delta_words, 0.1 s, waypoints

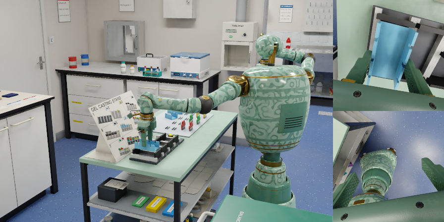R 672 505 2492, 0 100 0, 92 0 38, 110. L -97 649 1697, -1 100 0, 40 0 91, 56. Base. Camera 741, 0 28 96, 100 0 0

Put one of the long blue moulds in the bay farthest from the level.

R away 1 L down 7 cw 1 close 4 B500500500
